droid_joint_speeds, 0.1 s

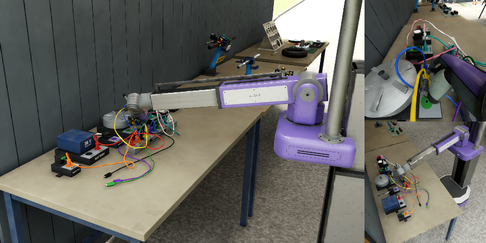R joints 1 79 284 -46 -69 146, 881 -159 65, 61 -20 -77, -46 -87 -14, 0, tips 16 37 103, 20 61 105, 7 32 70, -8 28 63, -18 31 56. Torso joints 693. Base. Camera 87 1556 805, 27 -89 -37, -95 -30 1

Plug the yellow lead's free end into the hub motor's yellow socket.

[0.00, -0.03, 0.011, 0.03, -0.01, -0.02, 1.00, 0.000, 0.000, 0.000, 0.000, 0.000, 0.000, 0.000, 0.000, 0.000, 0.000, 0.000, 0.000, 0.000, 0.000, 0.000, 0.000, 0.000, 0.000, 0.00]
